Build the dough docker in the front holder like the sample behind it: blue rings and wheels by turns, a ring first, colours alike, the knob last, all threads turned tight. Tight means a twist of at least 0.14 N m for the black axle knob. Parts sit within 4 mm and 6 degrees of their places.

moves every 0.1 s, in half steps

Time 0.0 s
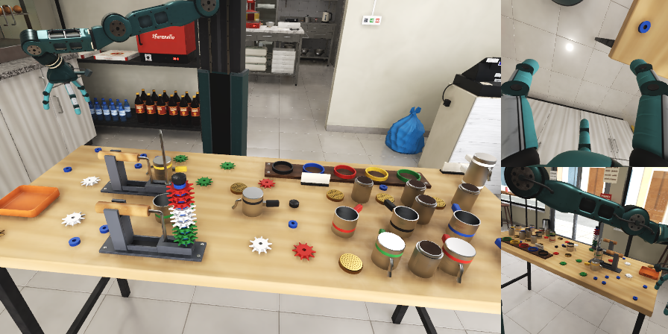C531 R328597522500600500471500404148t500416653i573542653m427542653e381528535

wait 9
R502500498
R505502489500494500500t500506500i495497500m505497500
R507504479500486500500t500512500i490494500m510494500
R513506464500476500500t500511500i490494500m510494500
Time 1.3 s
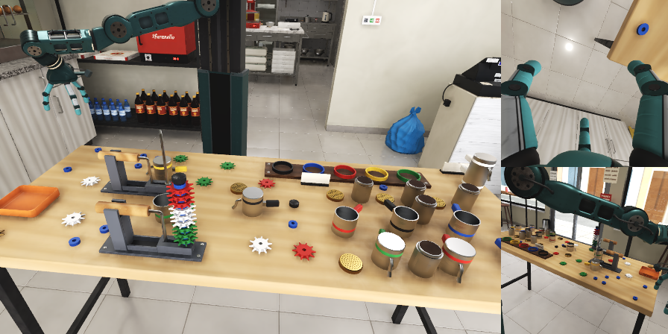C531 R329597520500600500475500403140t500422653i568539653m432539653e382530534

R520508451500466500500t500509500i491495500m509495500
R529510442500462500500t500506500i491495500m509495500
R530508440500460500500t500505500i491495500m509495500
R532508437500460500500t500505500i491495500m509495500
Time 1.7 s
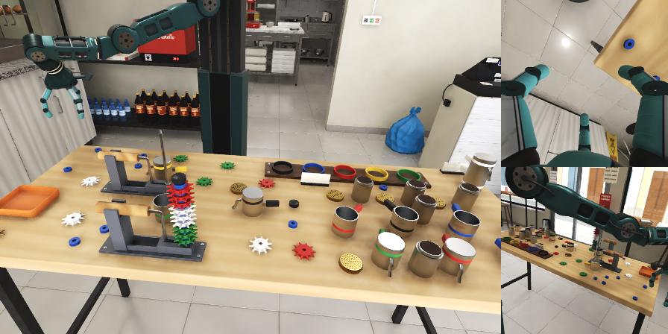C531 R334599509500600500501500400115t500432653i556532653m444532653e388538528

R532508435500460500500t500507500i491495500m509495500
R536510433500460500500t500508500i491495500m510495500
R539508430500460500500t500508500i490494500m510494500
R547506429500460500500t500508500i490494500m510494500
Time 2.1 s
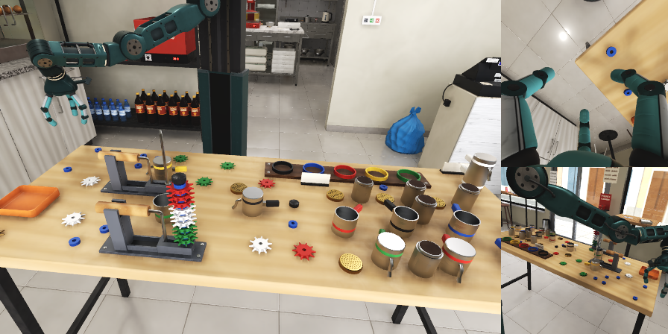C531 R341601495501600500529500404093t500441653i546526653m455526653e396542522

R555502428498460500500t500508500i490494496m510494495
R567500431498460500500t500508500i490494490m510494490
R578496435500460500500t500508500i490494486m510494486
R592494446500460500500t500511494i496498493m504498493
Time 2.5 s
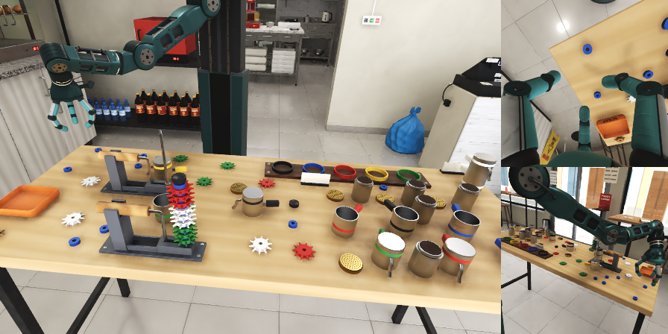C531 R354600481500600500555500416065t500451653i532518644m468518644e406549516

R601494452500460500500t500512490i497498494m503498494
R606500464500460500500t500512487
R607504470500460500500t500505494
R606514476500458500500t500503495
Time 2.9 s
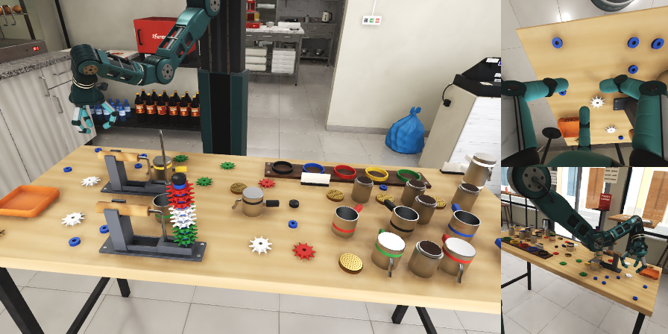C531 R376600473500600500577500436051t500465641i529517638m471517638e421561516

R600520479500460498500t500502499i499500500m501500500
R594528479500460498500t500502502i496498498m504498498
R588534480500460498500t500499502i500500499m499500500
R582544483500460500500t500500499i500500499m499500500
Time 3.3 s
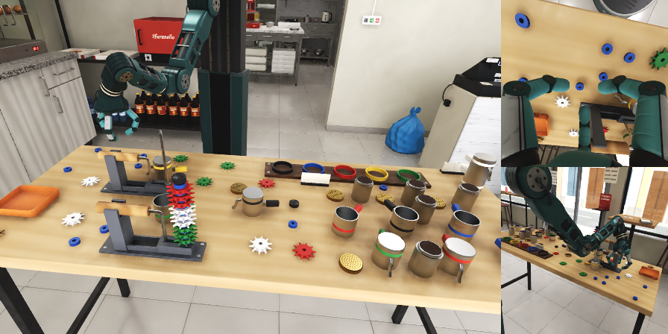C531 R395605468500600500592500460047t500466642i527515637m473515637e434570519

R573550486500464500500t500501496i502501501
R551550491500474500500
R527544494500486498500
R510528497500494498500
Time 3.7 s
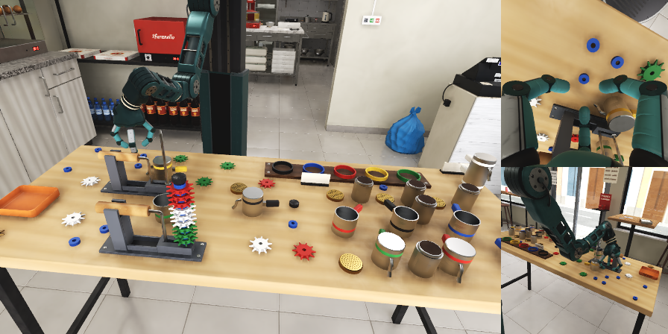C531 R407615466500600501598500479049t500467638i528516638m472516638e441576524

hold
R500500500
hold
Rt500503499i498499499m502499499
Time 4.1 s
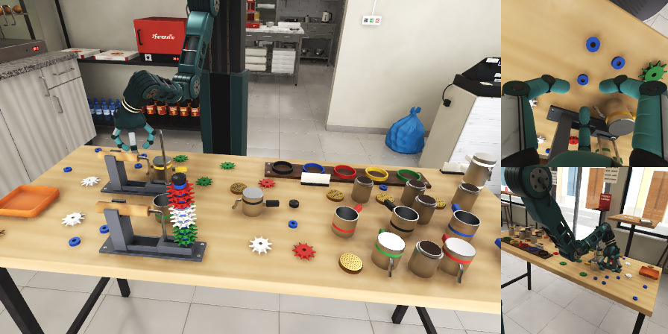C531 R407617466500600500598500480049t500467638i529516638m472516638e441576524

R500506500t500502499
R498510498498500500500t500506498i493496497m507496497
R496512499t500499500i501500500m501499499
R496512499t500503498i495497497m506496497
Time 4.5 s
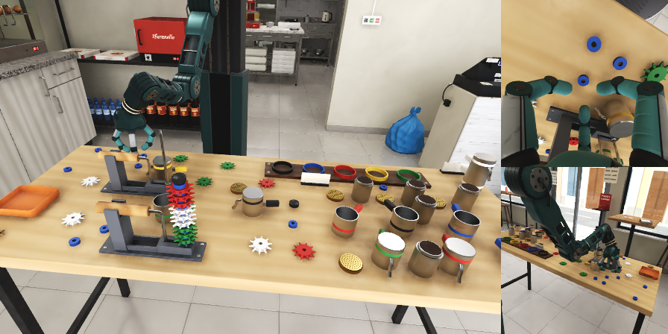C531 R407618466500600500598500480040t500471636i524514636m476514636e441576524

R498512500t500499500i501501500m498501501
R498512500
R498512500
R498512498
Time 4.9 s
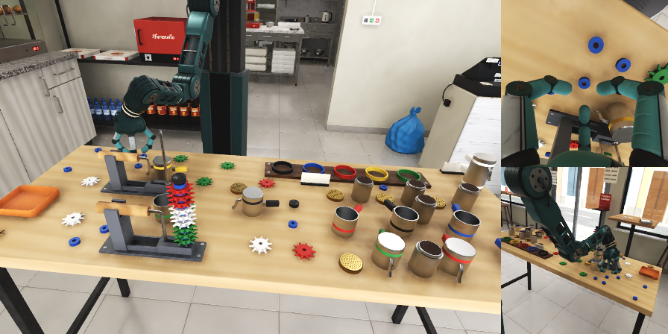C531 R406621466500600500598500480042t500470636i525515636m475515636e441576525

R500512498
R500512498
R498512500
R498512500
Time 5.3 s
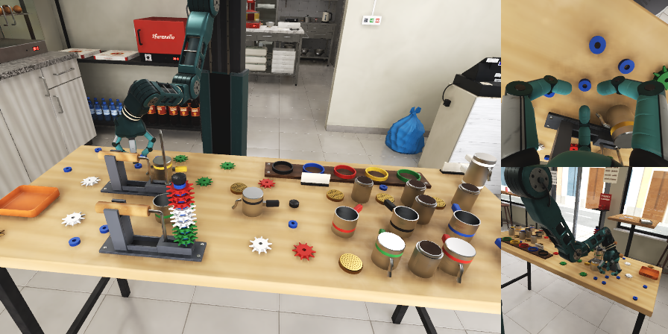C531 R406623466500600500598500480042t500470636i525515636m474515636e441576525

R498512500
R500512500
R500510500
R500510500
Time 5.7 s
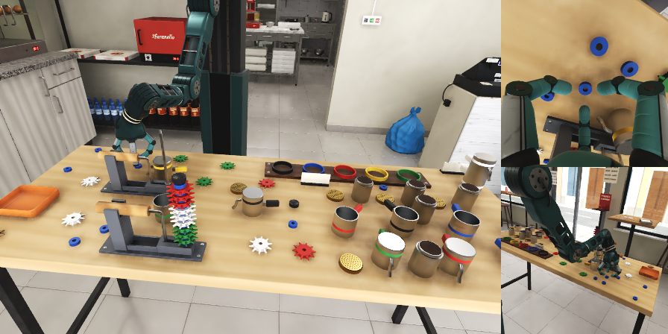C531 R406626466500600500598500480042t500470636i525515636m474515636e441577525

R500512500
R500514500
R500512500
R500510500
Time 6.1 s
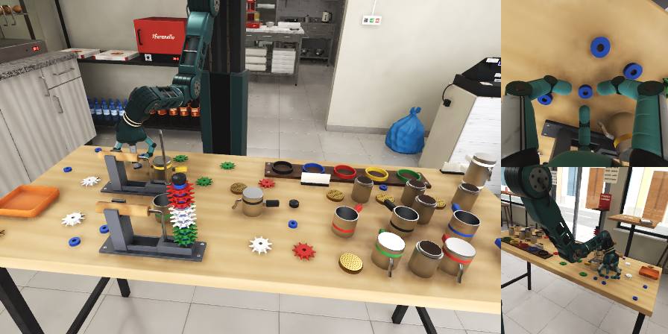C531 R406628466500600500598500480042t500470636i525515636m474515636e441577525

R500512500
R500512500
R500512500
R500512500
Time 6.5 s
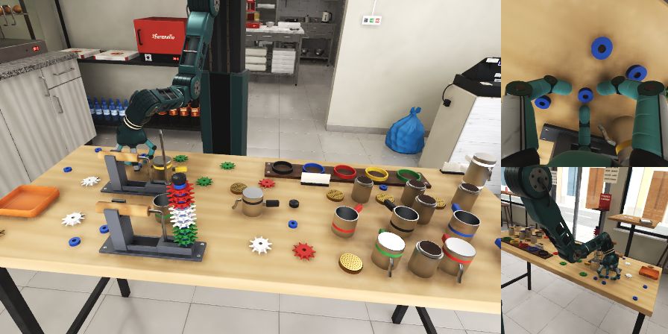C531 R406631466500600500598500480042t500470636i525515636m474515636e441577526

R500512500
R500512500
R500500500i500500501
hold
